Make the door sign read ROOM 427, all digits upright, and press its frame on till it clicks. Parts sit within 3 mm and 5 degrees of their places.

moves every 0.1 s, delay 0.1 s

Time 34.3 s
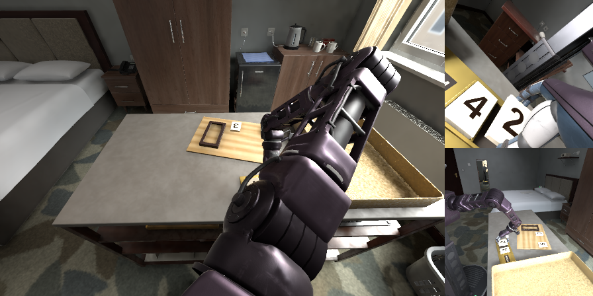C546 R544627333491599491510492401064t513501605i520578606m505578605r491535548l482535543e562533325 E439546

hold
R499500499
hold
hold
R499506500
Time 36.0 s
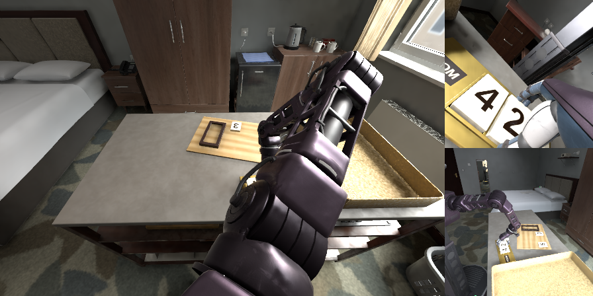C546 R544633334497600497510497401064t513502605i519578606m505578605r491535548l482535543e559535328 E439546

R498500498502500498500
hold
hold
hold
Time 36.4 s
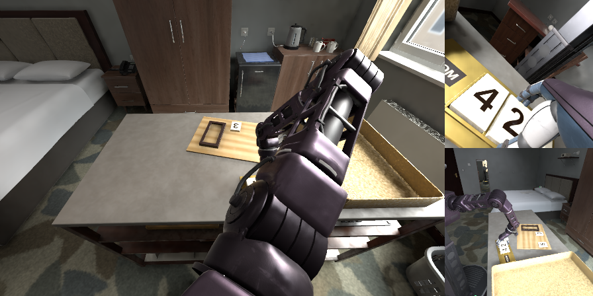C546 R544634334500600500510500400064t513502605i520578606m505578605r491535548l482535543e559534328 E439546

R499500499t501515500i500492501m500492500
Rt499500500i499500500m500499500
Rt500498500i500502500m500502500
Rt500497500i500504500m500504500
Rt500495500i500504500m500508500r500500501l500500501
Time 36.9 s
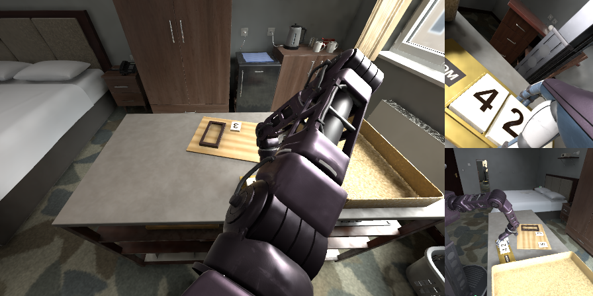C546 R544634334500600500510500400069t513498605i519580606m505580605r491535548l482535543e559534328 E439546

Rt500494499i500506499r500500503l500499503
Ri500504499m500504500r500499503
Rr500499505l500499504
R499497500t500499500
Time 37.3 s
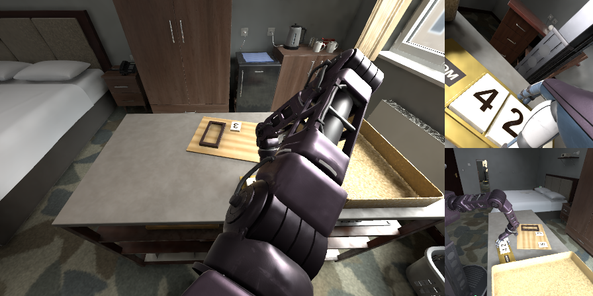C546 R544634333500600500510500400080t513493604i520586605m505587605r491534551l482534546e559534328 E439546

R499493500r500500504l500500502
R499488499r500500502l500500501
R499483499l501500501
R499484499
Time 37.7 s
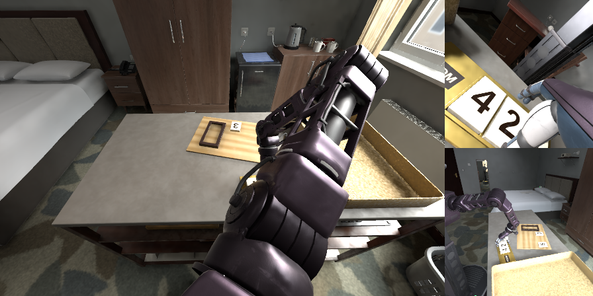C546 R543631333500600500510500400080t513492604i520587605m505587605r491534555l481533549e559533327 E439546

hold
R499497499l500500501
hold
Rl500499501
Rt500507501i500494501m500494500
R499498500t500513500i500486500m500488500
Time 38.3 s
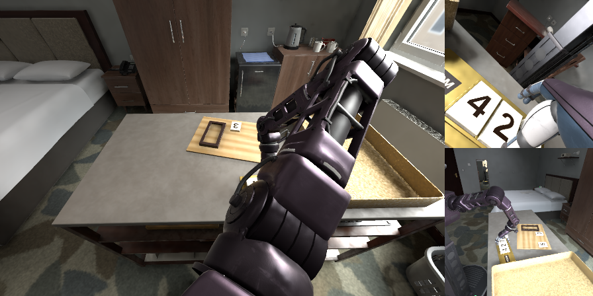C546 R543627333500600500510500400080t513492604i520587605m505587605r491534555l482533550e560530326 E439546

R499495500t500512500m500488500
R498491501501501500500t500509500i500490500m500488500
R496489503503504499500t500512500i500489500m500488500
R490487513506511498500t500505500i500495500m500490500
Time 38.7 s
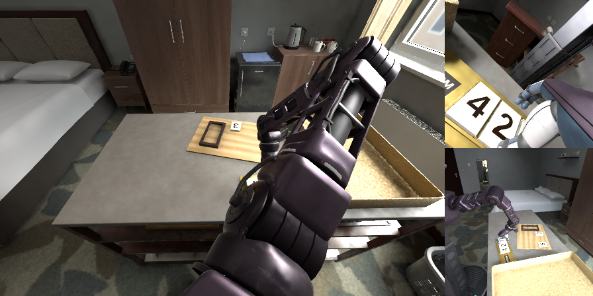C546 R543626334500600501509500400054t513506605i520572605m505573605r491534555l482533550e560529325 E439546

R483487524510519498500t500504500i500495500m500495500
R475488538513529501500t500503500i500497500m500497500
R469490547516536503500
R465493553516539507500t500501500i500499500
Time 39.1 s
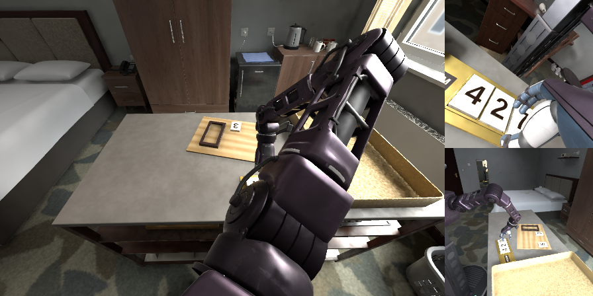C546 R538621343503599512486512402039t513513605i520564605m505564605r491534555l482533550e560526324 E439546

R464496555516541510500t500508499i500496500m500496499l500500499
R465499555513540513500t500502500i501500500m500501500l501500500e503519506
R465500555510540515500i500501500m500501500
R465500556507539517500
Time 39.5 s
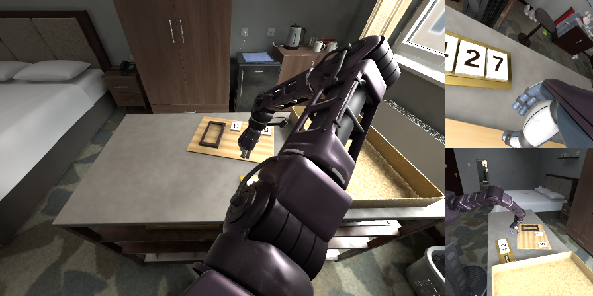C546 R525619364503596529437525426030t513518604i520561605m505561605r491534555l482533550e561530325 E439546

R465500556505539518500
R464500556504539518500
R464500555503538518500
R466500552502536517500
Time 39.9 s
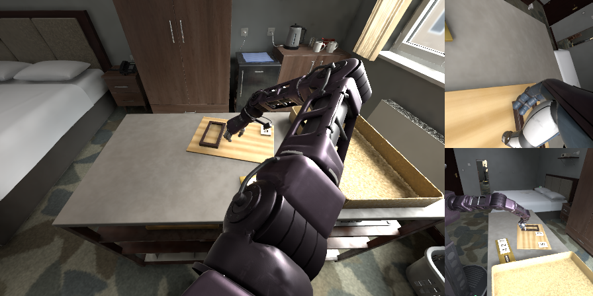C546 R512619386499594535405510470034t513516605i520563605m505563605r492534555l483533550e558540330 E439546

R469500548502534516500
R477500536501526511500
R484500523501517507500
R492499510501508503500
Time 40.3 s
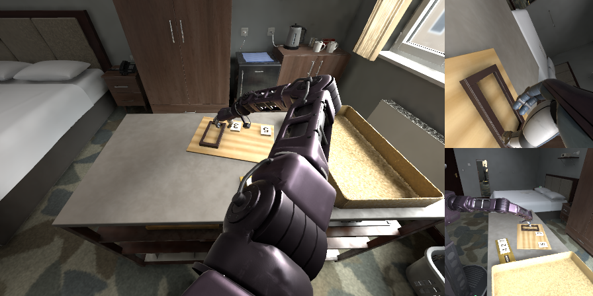C546 R501620404496593537401490513034t513516605i520563605m505563605r492534555l483533550e552549335 E439546

R496499503
hold
R499500499
hold
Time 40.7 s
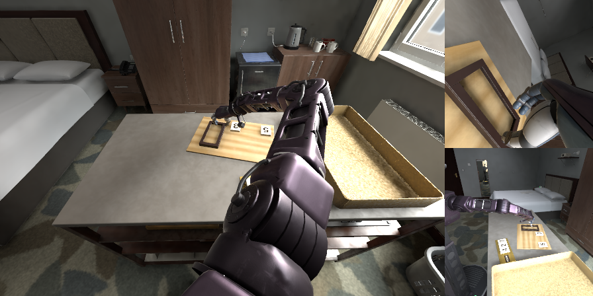C546 R499619407496593538403488520034t513516605i520563605m505563605r492534555l483533550e551550336 E439546

hold
hold
R499503499492500500500
R498509499483500499500
R498516499476500497500
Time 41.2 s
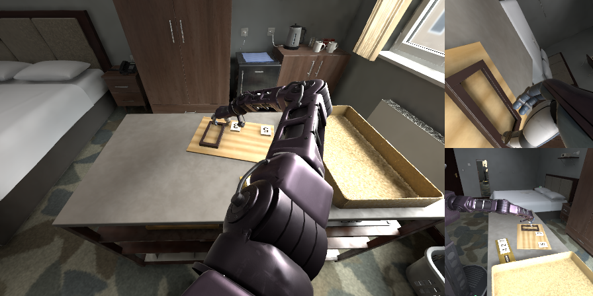C546 R498620407496595532403489520034t513516605i520563605m505563605r492534555l483533550e550551336 E439546

R498521499475501496500
R499523498480501497500
R499523497487501498500
R499518497493500499500
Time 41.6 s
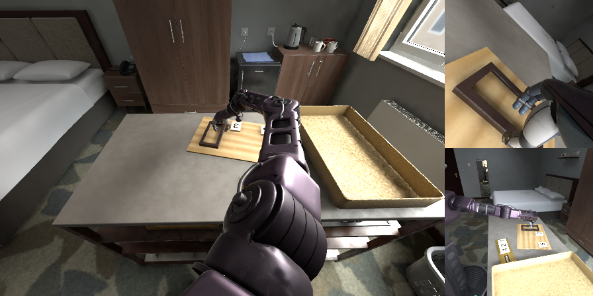C546 R498629406499600503403498523034t513516605i520563605m505563605r492534555l483533550e540564340 E439546

R499512497
R499505498
R500502498
hold
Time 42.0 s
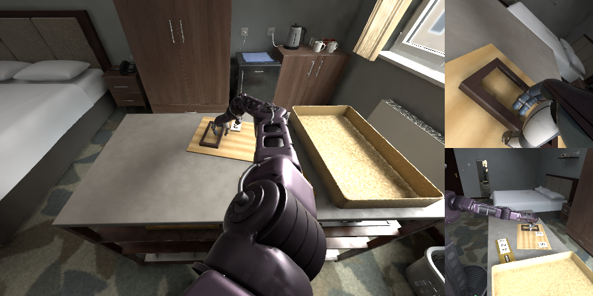C546 R498633406500600499403500523034t513516605i520563605m505563605r492534555l483533550e533570341 E439546

hold
hold
hold
R500498498
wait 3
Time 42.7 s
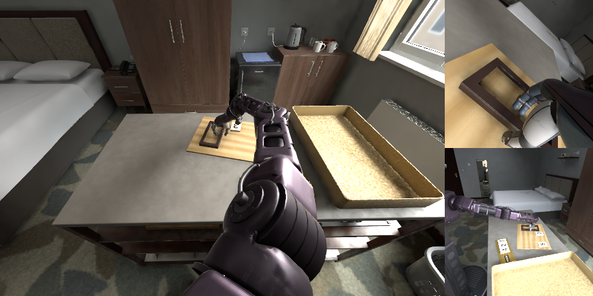C546 R498633405500600499403500523034t513516605i520563605m505563605r492534555l483533550e534570341 E439546

Rt500506500i500495500m500495500
hold
Rt500506500i500495500m500495500
R500499498t500505500i500495500m500495500
Rt500505500i500495500m500495500
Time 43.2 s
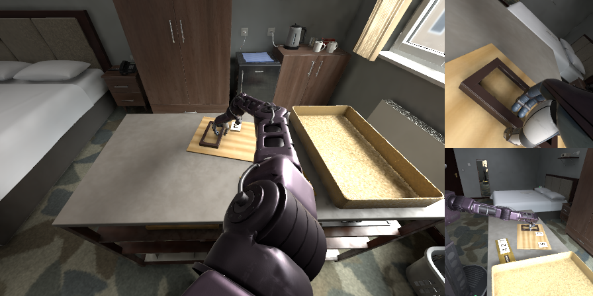C546 R498633405500600499403500523023t513522605i520558605m505558605r492534555l483533550e534570341 E439546

Rt500505500i500495500m500495500
Rt500505500i500495500m500495500
Rt500505500i500495500m500495500
Rt500503499i500498499m500499499
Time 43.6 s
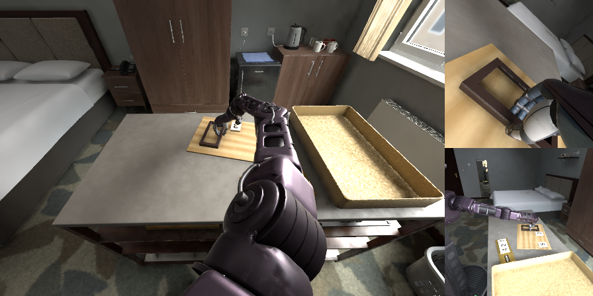C546 R498633405500600499403500523013t513527605i520553606m505552606r492534555l483533550e534570341 E439546

Rt500509497i499497499m500497498r500500499l500500499
Rt501515494i499494498m500494497r500500497l500500498
Rt501516494i499493497
R500497498i499491497m499492497l501500498
R500494498r500500498l501500498
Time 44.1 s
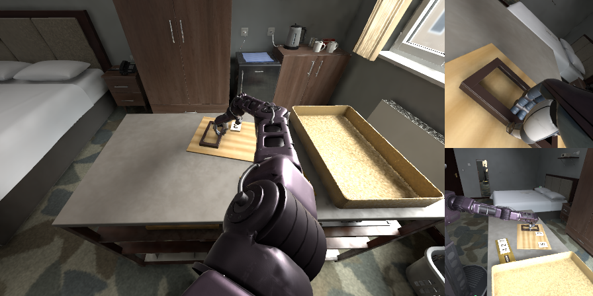C546 R498633405500600499403500523010t513529604i520552605m506552605r492534553l482533548e534570341 E439546

R500489499r500500498
R499484499t502515495r500500498l500500498
R500479497502499500500
R503475494504497501500r500500498l500500498
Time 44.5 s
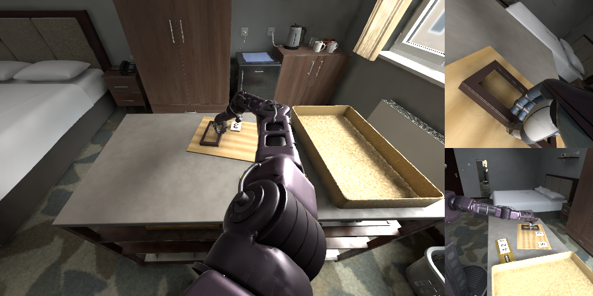C546 R498630406500600499403500523010t513529604i520552605m505552605r492534551l483533546e535568341 E439546

R509472486508490501500
R516471474512481500500
R523473463515472497500
R529476454517465494500r500501499l500501499e535448479
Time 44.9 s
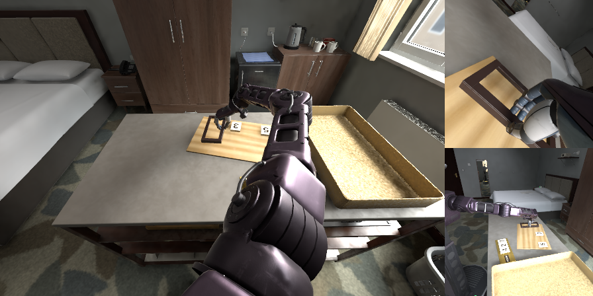C546 R501620401499600509401498510010t513529604i520552605m505552605r492533549l482533544e546556338 E439546

R531479451515461491500
R533482449513460489500
R534487450508460486500
R533493451503460485500r500501499l500501499
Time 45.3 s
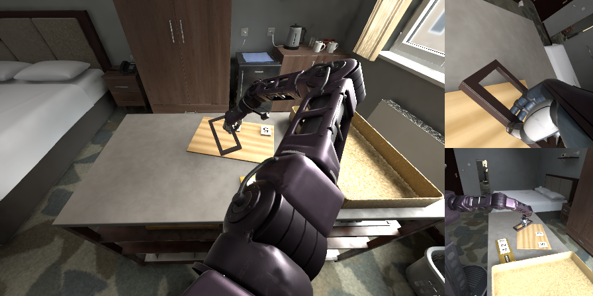C546 R513612385500595530407511464010t513529604i520552605m505552605r492534548l482534543e558537329 E439546

R533501452497461484500
R532508454493461485500
R533514453490460487500
R533519453487460489500
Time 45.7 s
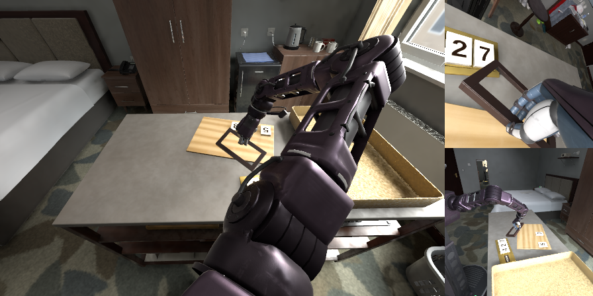C546 R526611366503595531441527424010t513529604i520552605m505552605r492535547l482535543e562528323 E439546

R533522455486461492500e500506503
R531522458486463495500
R525519466488469499500
R518516475491478500500
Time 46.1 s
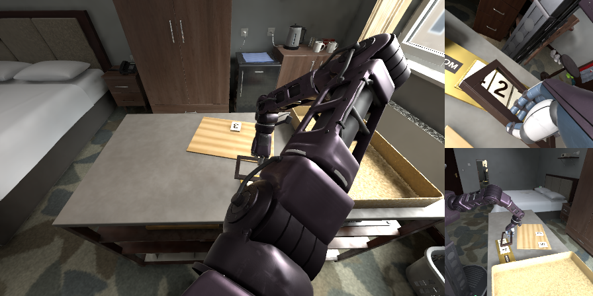C546 R538619349501599516489516402010t513529604i520552605m505552605r492535547l482535543e562528323 E439546

R510512486494487501500
R504508493
R500504498
hold
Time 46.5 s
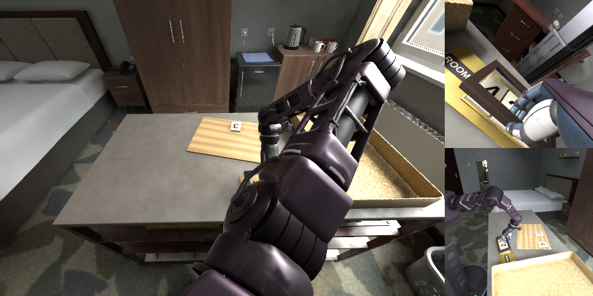C546 R543625342497600507510508401010t513529604i520552605m505552605r492535547l482535543e562530324 E439546

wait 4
R499500500
hold
hold
hold
R499500498495499500500
R499500497490499500500
